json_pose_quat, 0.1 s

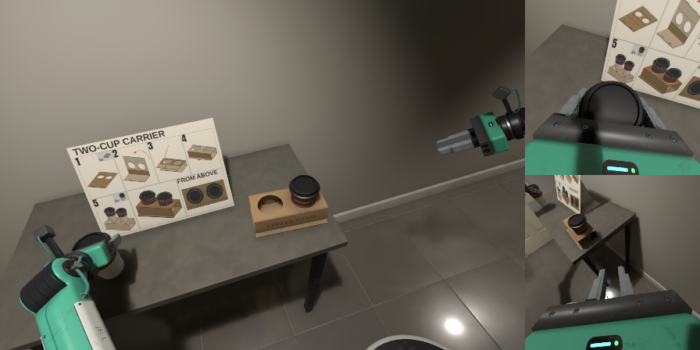R 509 -258 221, 59 52 -62, 65 -76 -1, 22. L 789 654 125, 78 -9 -62, -11 -99 0, 92. Base. Camera 278 420 689, 63 -32 -71, -50 -86 -6
{"right": {"position": [0.509, -0.258, 0.221], "rotation": [0.155, -0.844, -0.311, -0.408], "gripper": 0.022}, "left": {"position": [0.789, 0.654, 0.125], "rotation": [0.026, 0.899, -0.048, 0.435], "gripper": 0.092}, "base": [0.000, 0.000, 0.000]}

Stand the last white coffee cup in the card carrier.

{"left": {"position": [0.789, 0.654, 0.135], "gripper": 0.084}}
